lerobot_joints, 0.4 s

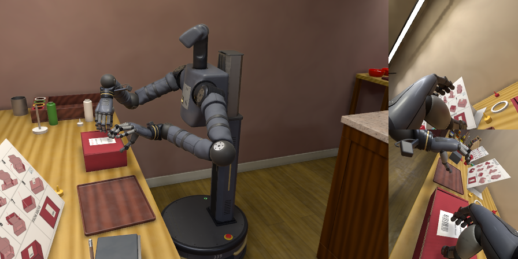R joints 61 14 -46 99 67 -89 -8, 504 36 907, 1 0 -100, 28 96 0, 56, tips 15 12 125, 21 83 126, 4 82 125, -13 83 122, -28 87 110. L joints 20 70 -49 144 140 82 -89, 488 301 944, 83 24 -50, -48 -15 -87, 72, tips 15 -3 125, 21 -91 125, 4 -91 125, -12 -91 121, -27 -89 109. Torso joints 574. Base. Camera 554 1522 1480, -28 -88 -37, -96 29 2
{"right_j1.pos": 60.9, "right_j2.pos": 14.3, "right_j3.pos": -46.3, "right_j4.pos": 98.8, "right_j5.pos": 67.1, "right_j6.pos": -89.0, "right_j7.pos": -8.3, "right_grip.pos": 59, "right_thumb_x.pos": 14.9, "right_thumb_y.pos": 11.5, "right_thumb_z.pos": 124.7, "right_index_x.pos": 21.2, "right_index_y.pos": 83.3, "right_index_z.pos": 125.7, "right_middle_x.pos": 3.9, "right_middle_y.pos": 82.4, "right_middle_z.pos": 125.3, "right_ring_x.pos": -12.9, "right_ring_y.pos": 83.3, "right_ring_z.pos": 121.8, "right_little_x.pos": -27.8, "right_little_y.pos": 86.7, "right_little_z.pos": 109.8, "left_j1.pos": 20.5, "left_j2.pos": 69.7, "left_j3.pos": -48.6, "left_j4.pos": 143.7, "left_j5.pos": 140.3, "left_j6.pos": 81.7, "left_j7.pos": -89.0, "left_grip.pos": 75, "left_thumb_x.pos": 14.7, "left_thumb_y.pos": -3.4, "left_thumb_z.pos": 124.7, "left_index_x.pos": 20.8, "left_index_y.pos": -90.6, "left_index_z.pos": 125.2, "left_middle_x.pos": 4.0, "left_middle_y.pos": -90.6, "left_middle_z.pos": 125.3, "left_ring_x.pos": -12.1, "left_ring_y.pos": -91.1, "left_ring_z.pos": 121.1, "left_little_x.pos": -27.0, "left_little_y.pos": -88.9, "left_little_z.pos": 109.2, "t1.pos": 574.5, "forward.pos": 0.0, "left.pos": 0.0, "turn_left.pos": 0.0}

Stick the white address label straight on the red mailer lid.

{"right_j1.pos": 58.7, "right_j2.pos": 26.7, "right_j3.pos": -38.4, "right_j4.pos": 105.1, "right_j5.pos": 76.3, "right_j6.pos": -93.0, "right_j7.pos": -13.4, "right_grip.pos": 76, "right_thumb_x.pos": 14.6, "right_thumb_y.pos": 2.6, "right_thumb_z.pos": 124.0, "right_index_x.pos": 20.9, "right_index_y.pos": 90.8, "right_index_z.pos": 125.5, "right_middle_x.pos": 3.9, "right_middle_y.pos": 90.4, "right_middle_z.pos": 125.2, "right_ring_x.pos": -12.9, "right_ring_y.pos": 91.2, "right_ring_z.pos": 121.6, "right_little_x.pos": -27.8, "right_little_y.pos": 93.2, "right_little_z.pos": 108.2, "left_j1.pos": 20.5, "left_j2.pos": 69.6, "left_j3.pos": -48.6, "left_j4.pos": 143.7, "left_j5.pos": 140.3, "left_j6.pos": 81.8, "left_j7.pos": -89.1, "left_grip.pos": 75, "left_thumb_x.pos": 15.1, "left_thumb_y.pos": -3.9, "left_thumb_z.pos": 124.7, "left_index_x.pos": 20.7, "left_index_y.pos": -90.8, "left_index_z.pos": 125.2, "left_middle_x.pos": 4.0, "left_middle_y.pos": -90.9, "left_middle_z.pos": 125.3, "left_ring_x.pos": -12.1, "left_ring_y.pos": -91.4, "left_ring_z.pos": 121.1, "left_little_x.pos": -27.6, "left_little_y.pos": -93.0, "left_little_z.pos": 108.3, "t1.pos": 574.6, "forward.pos": 0.0, "left.pos": 0.0, "turn_left.pos": 0.0}
